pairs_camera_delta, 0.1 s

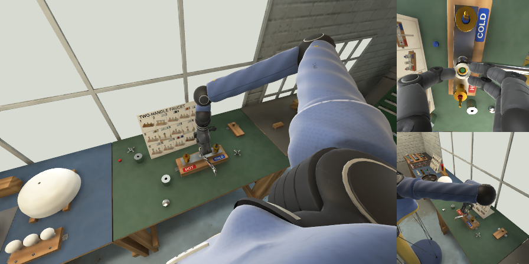R 21 102 911, -1 70 71, 38 66 -65, 24, tips 0 -26 159, 15 21 160, -15 21 160. Base. Camera 849, 0 -70 -71

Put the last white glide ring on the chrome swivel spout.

position x=+0 y=+6 z=+7 grip=-15 thumb thumb_x=+0 thumb_y=+3 thumb_z=-2 index index_x=+0 index_y=-3 index_z=-2 middle middle_x=+0 middle_y=-3 middle_z=-1 | base forward=+0 left=+0 turn_left=+0.0
